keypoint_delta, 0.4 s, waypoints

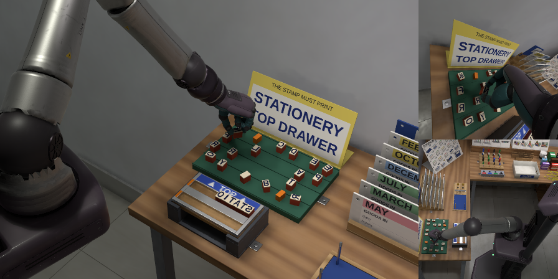R 43 1006 1152, 1 100 0, 98 -1 21, 7, tips 15 30 124, 16 62 126, 6 44 67, -10 40 59, -21 40 53. Base. Camera 1087, -2 67 74, 100 3 0

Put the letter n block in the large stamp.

R489489461508499497492499499t502518494i503482494m500501496r499502497l500501499 B500501500
